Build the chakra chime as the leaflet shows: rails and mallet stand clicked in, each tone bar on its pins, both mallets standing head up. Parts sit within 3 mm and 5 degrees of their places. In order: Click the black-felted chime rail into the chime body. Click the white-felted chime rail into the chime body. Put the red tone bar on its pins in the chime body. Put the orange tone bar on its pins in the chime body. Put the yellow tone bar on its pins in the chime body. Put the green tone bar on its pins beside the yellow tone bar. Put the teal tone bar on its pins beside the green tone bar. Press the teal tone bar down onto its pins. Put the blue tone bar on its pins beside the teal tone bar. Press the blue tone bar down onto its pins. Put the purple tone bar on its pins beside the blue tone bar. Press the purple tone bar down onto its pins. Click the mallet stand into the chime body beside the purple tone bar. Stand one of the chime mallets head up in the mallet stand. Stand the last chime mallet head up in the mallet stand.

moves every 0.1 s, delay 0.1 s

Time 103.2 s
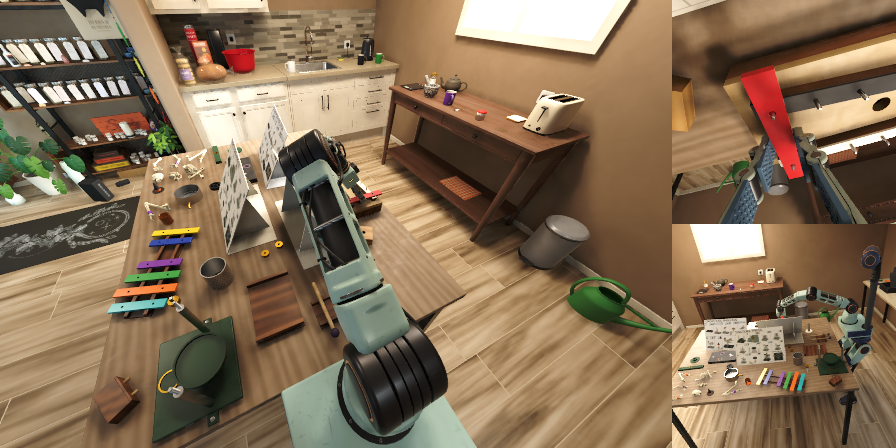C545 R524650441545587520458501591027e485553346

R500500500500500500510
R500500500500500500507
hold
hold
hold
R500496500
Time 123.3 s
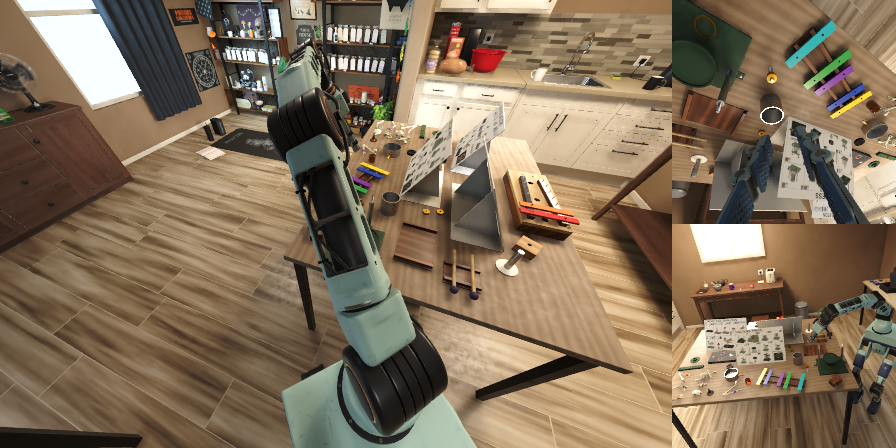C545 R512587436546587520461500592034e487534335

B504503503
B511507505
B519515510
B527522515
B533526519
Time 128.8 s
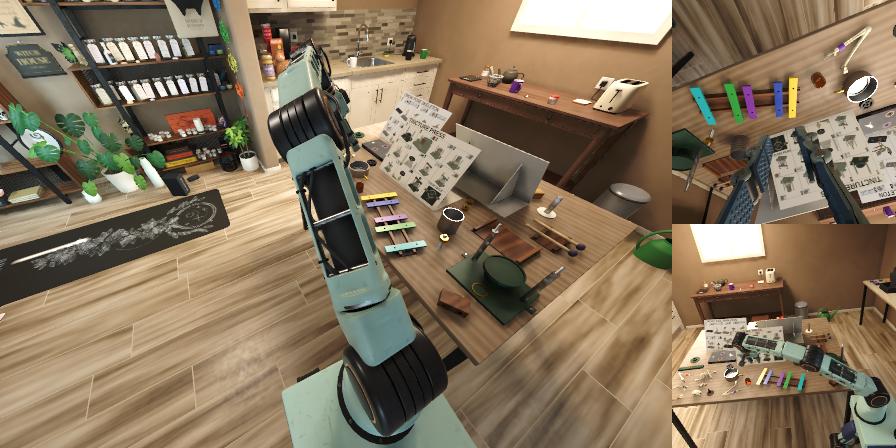C545 R512588436545587520461500592034e487534335

B542497456
B532498466
B520499478
B509500490
hold
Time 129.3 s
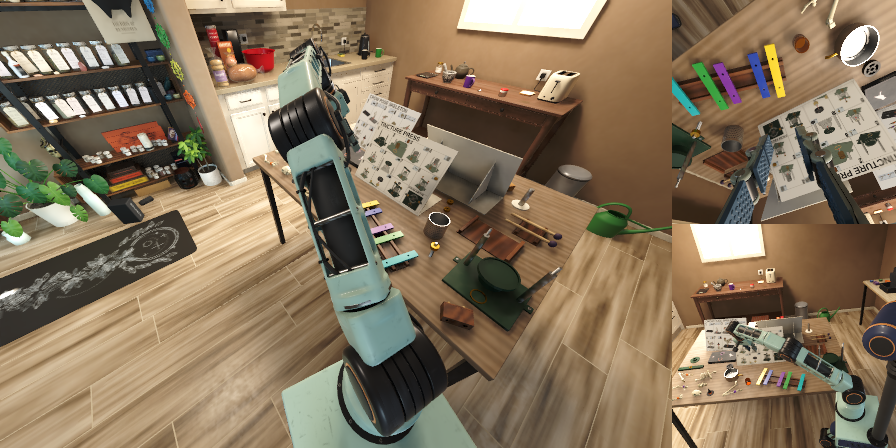C545 R512588436545587519461500592034e487534334

hold
hold
hold
R500507500500500500505
R500515500
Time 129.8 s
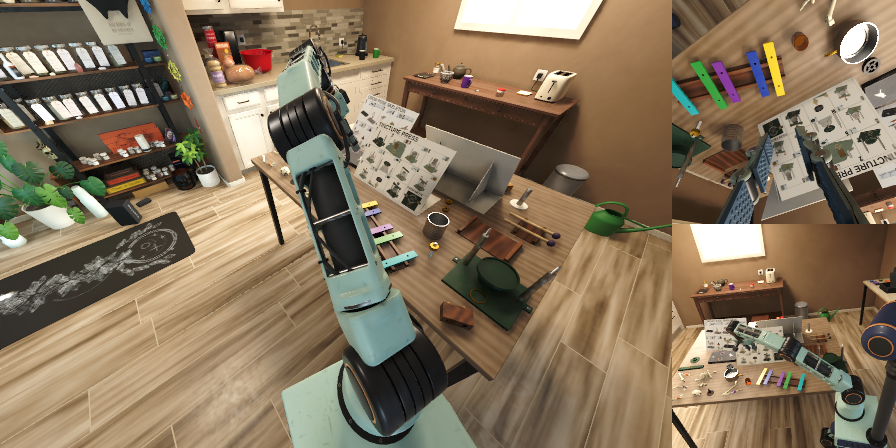C545 R512588436545587520461500592034e487534335

R500526501
R500536501
R499547501
R499551502500501500500
R500554502
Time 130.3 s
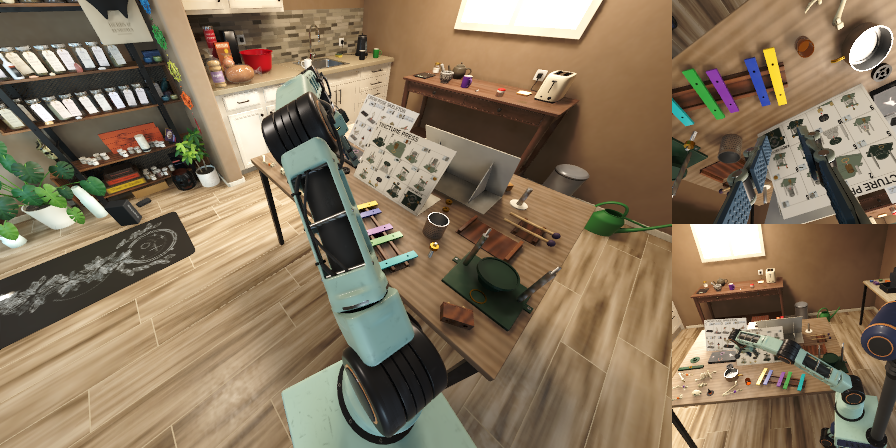C545 R512604436546587520461500592039e484536335

R500555502
R500555501
R501553501
R501547501501501500500
R502540501
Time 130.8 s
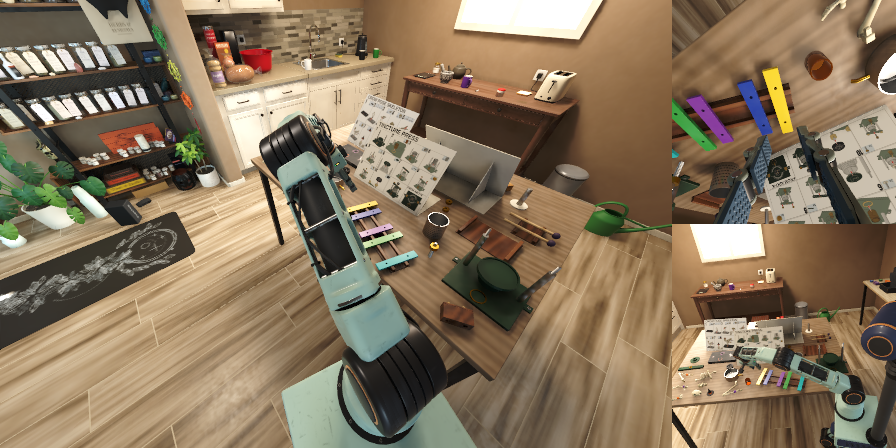C545 R512637437546587519462500593039e479548341

R501529502500500500500
R501518501
R501508501
hold
R500500500
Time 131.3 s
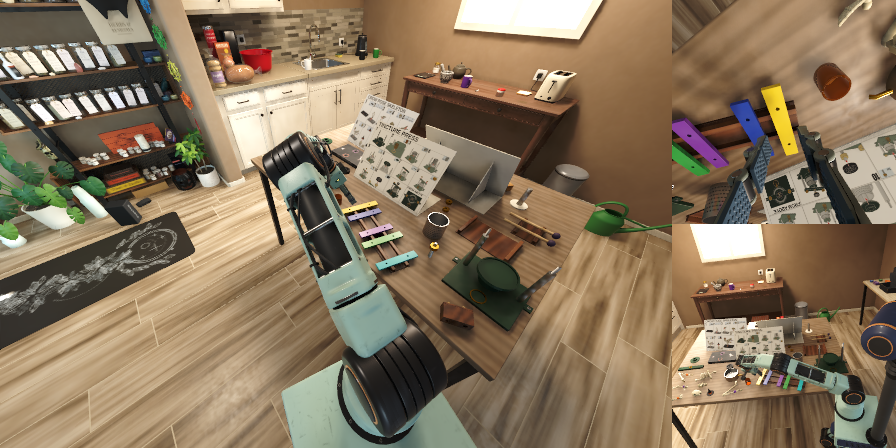C545 R513648438547587519463500593039e479553344

hold
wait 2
R503504501
R506508502
R510515503500501500500
R512519505
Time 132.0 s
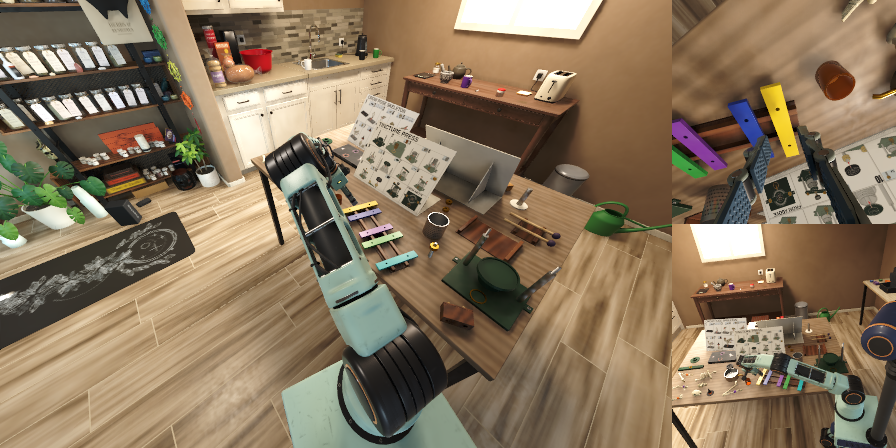C545 R515651438546587518463500593039e479554344

R514523506
R515524505
R512520504
R509514503
R505509502
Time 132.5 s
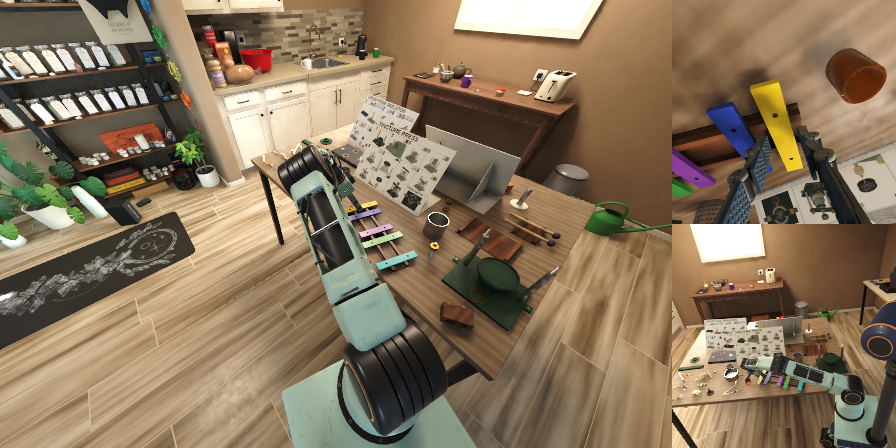C545 R522662441547587518464500593039e483562349

R502505502
R501502501
hold
hold
hold
R500500500500501500461
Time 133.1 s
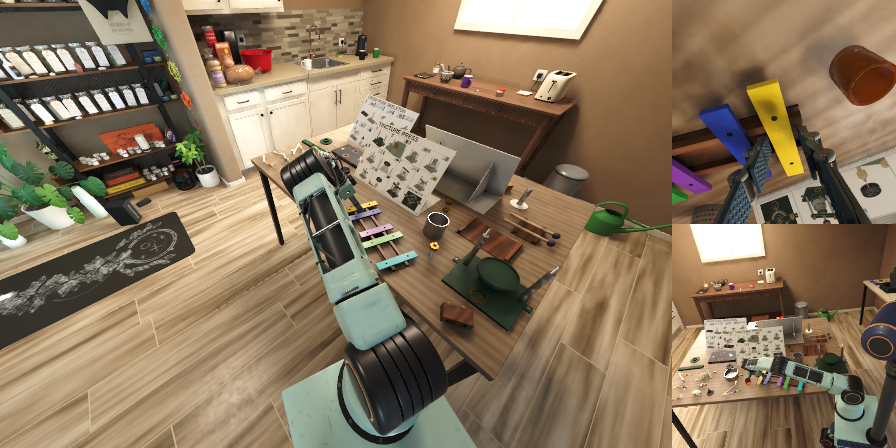C545 R523664441547587518463500593039e484564350

hold
R500500500500500500500
hold
hold
hold
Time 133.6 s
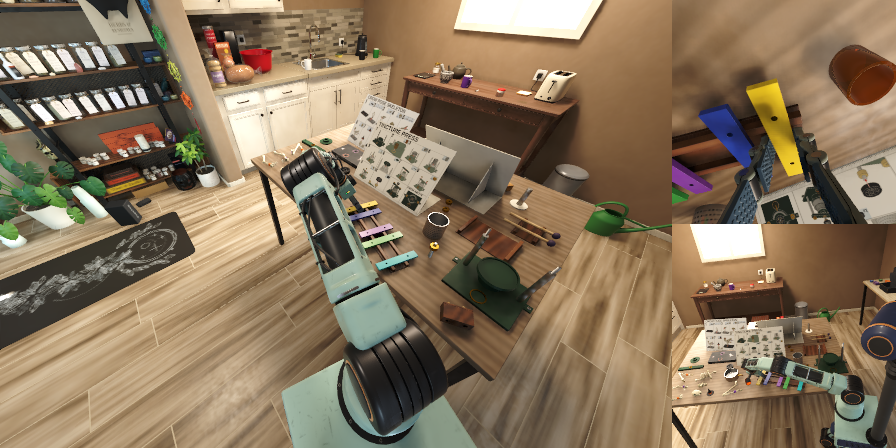C545 R523664441547587518464500593027e484564350

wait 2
R498496499
R497490498500499500500
R496480495500497501500
R496472492499495501500
R499463489498492501500
